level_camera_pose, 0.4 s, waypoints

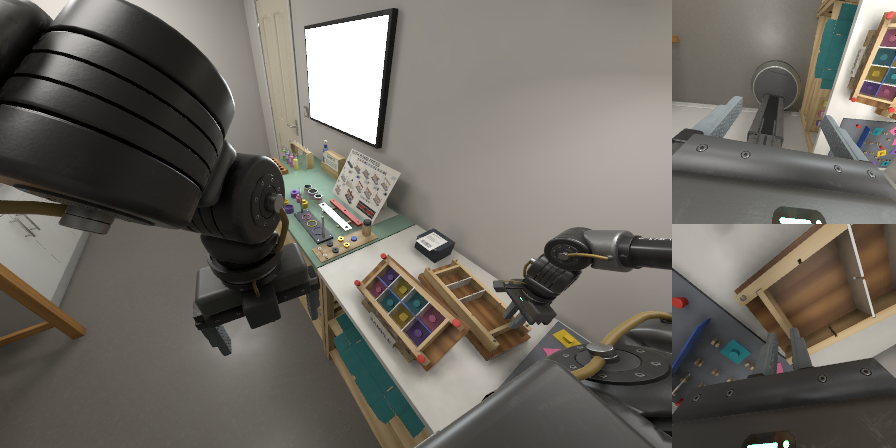R 512 619 353, 0 100 0, 0 0 100, 18. L -90 302 164, 0 100 0, 91 0 40, 110. Base. Camera 1587, 0 60 80, 100 0 0
R628655338500600500500500600018 L477576291500600500591500540110 B500500500

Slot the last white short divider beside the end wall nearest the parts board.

R637655315500600500528500596018
